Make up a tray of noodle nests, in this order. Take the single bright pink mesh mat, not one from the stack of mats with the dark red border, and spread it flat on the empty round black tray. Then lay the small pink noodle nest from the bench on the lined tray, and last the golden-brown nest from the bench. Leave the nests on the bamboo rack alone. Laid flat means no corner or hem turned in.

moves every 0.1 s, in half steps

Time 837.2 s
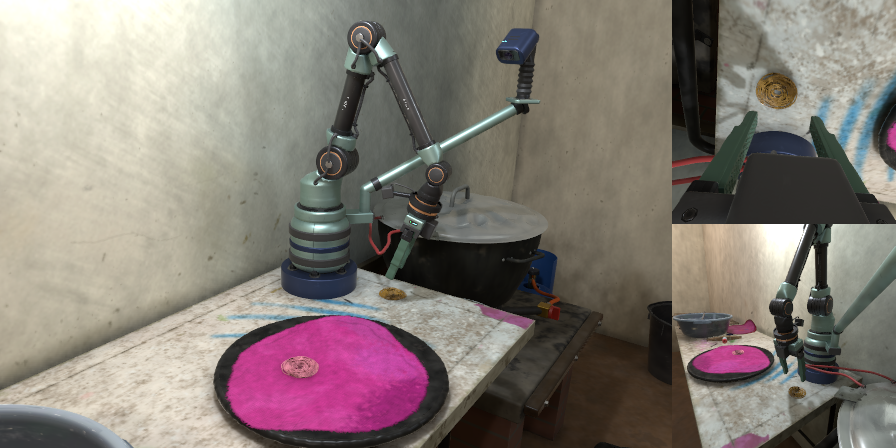C518 R535620546470594514458500409059

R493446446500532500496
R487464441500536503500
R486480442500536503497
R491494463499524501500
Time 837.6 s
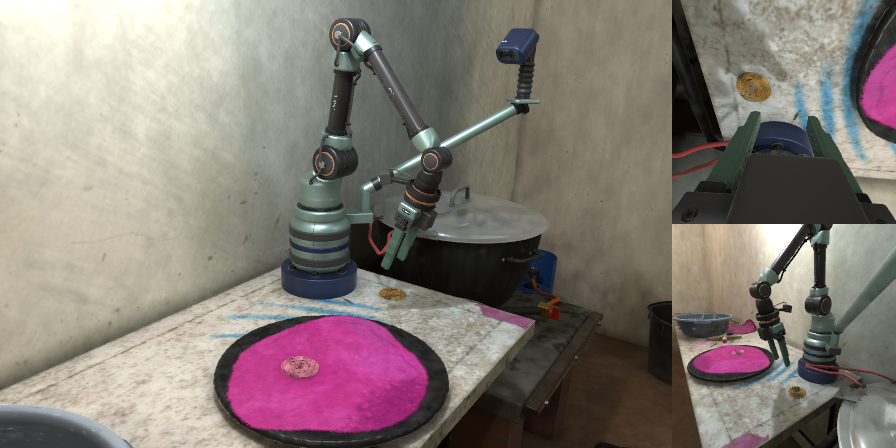C518 R532612533474594522437501422052

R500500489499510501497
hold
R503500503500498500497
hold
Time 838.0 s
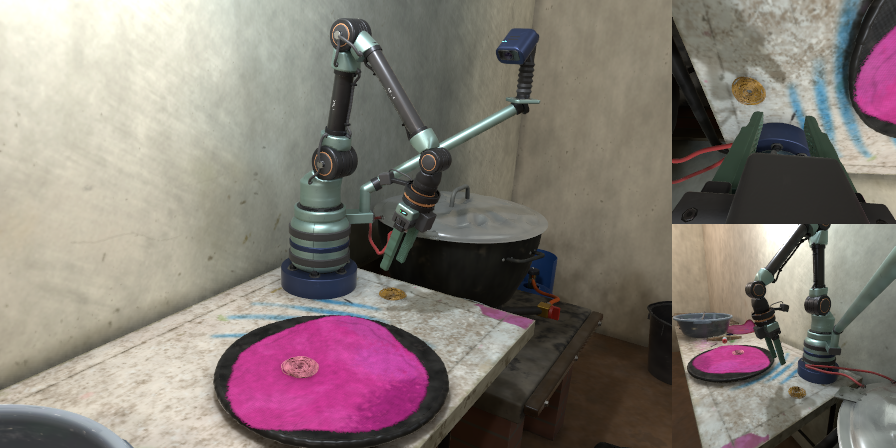C518 R532611531475594522434500425046

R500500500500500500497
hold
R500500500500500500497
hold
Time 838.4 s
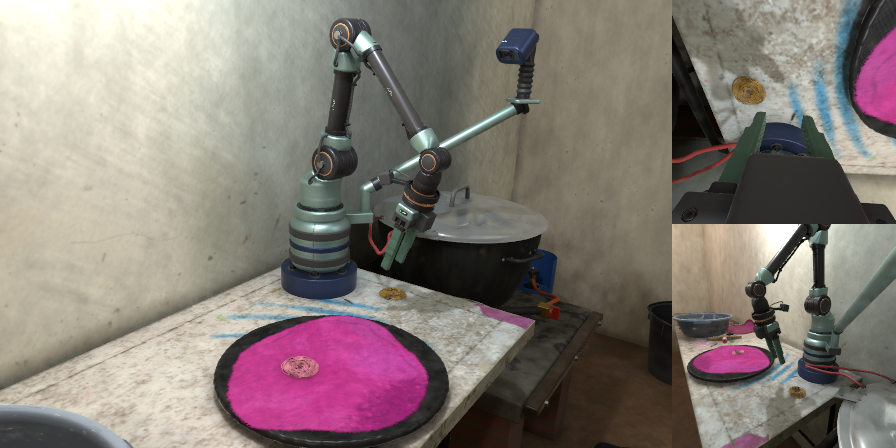C518 R531611531475594522434500425040

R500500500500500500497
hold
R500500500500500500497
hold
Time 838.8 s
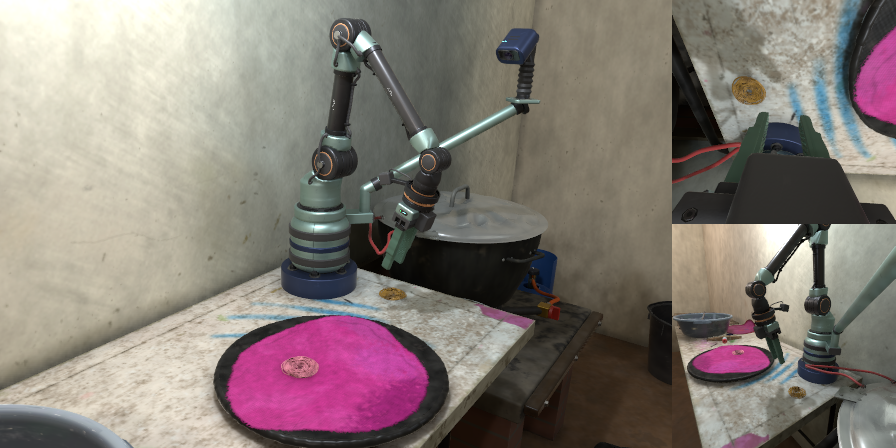C518 R531611531475594522434500425034

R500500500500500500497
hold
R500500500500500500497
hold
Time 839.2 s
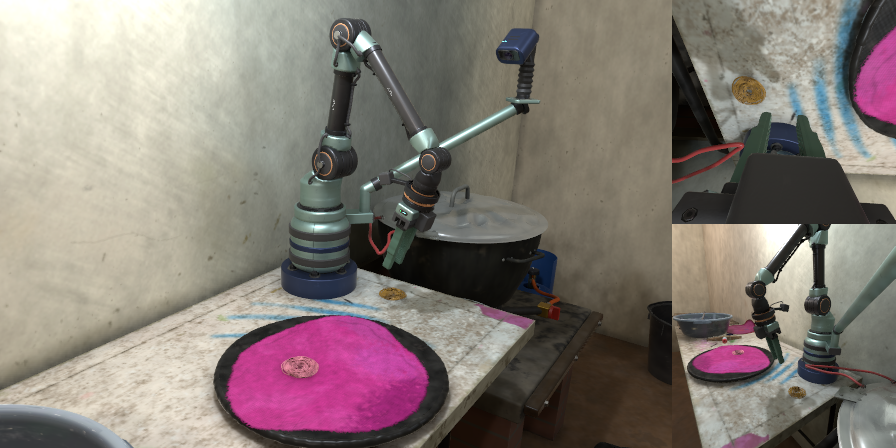C518 R531611531475594522434500425028

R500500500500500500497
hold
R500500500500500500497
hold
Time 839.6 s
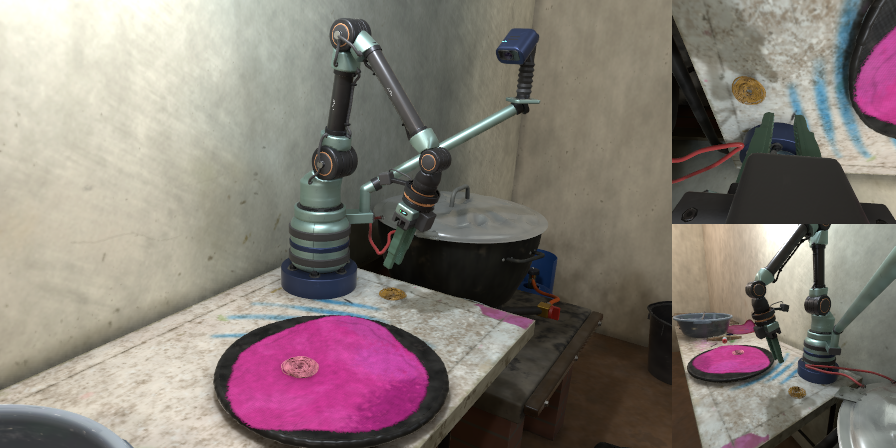C518 R531611531475594522434500425022

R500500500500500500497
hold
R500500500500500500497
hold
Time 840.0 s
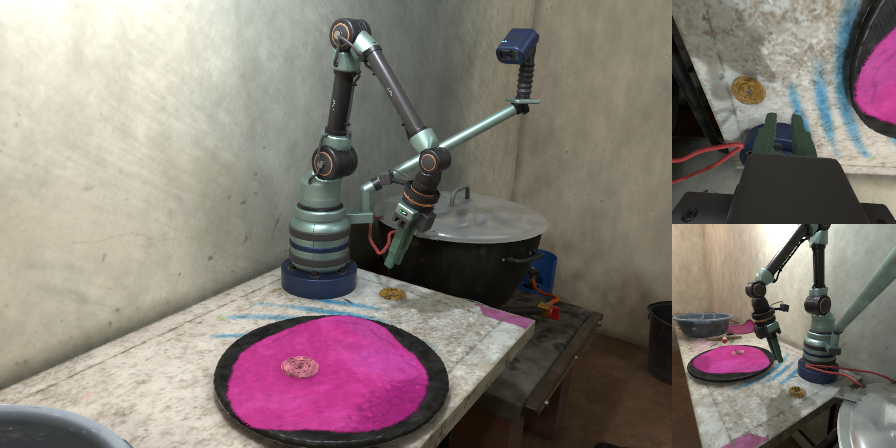C518 R531611531475594522434500425016

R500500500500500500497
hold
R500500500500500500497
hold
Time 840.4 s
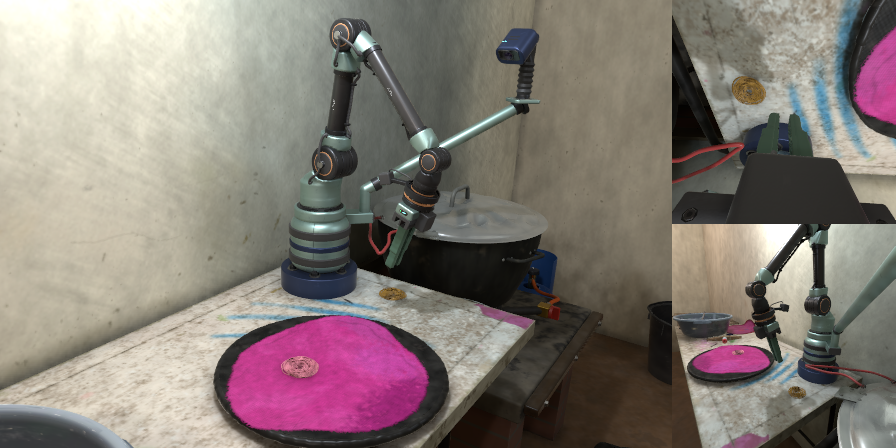C518 R531611531475594522434500425010

R500502503500498500540
R502512516500492500540
R502524532500484500540
R503534549500476500540
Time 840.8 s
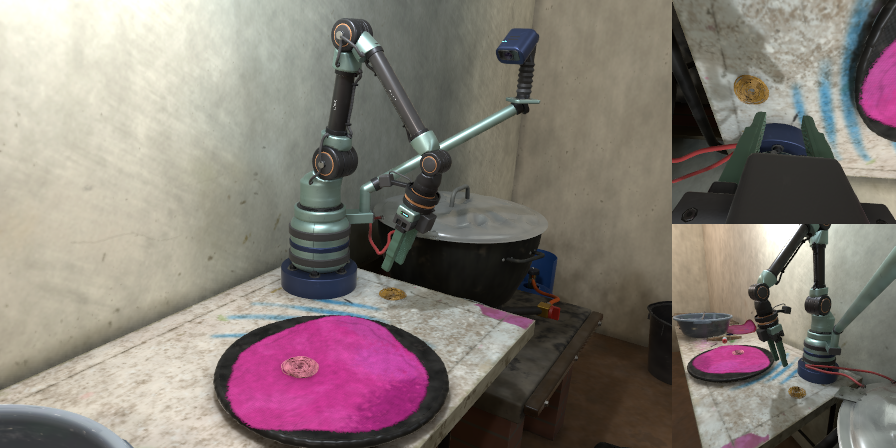C518 R532614535474594521439500421050

R503542558500470500530
R503544558500468500500
R501540551501468501500
R501532540501474501500
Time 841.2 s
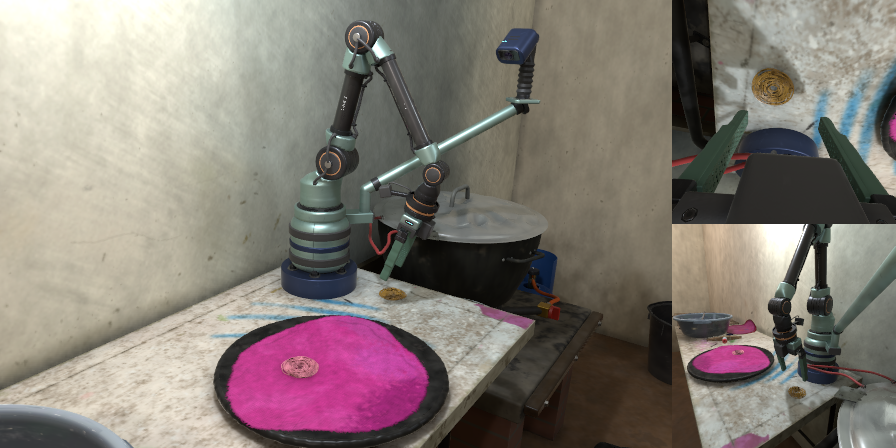C518 R533623547469594514458499409080

R499524527501480499500
R499512513501488499500
hold
hold
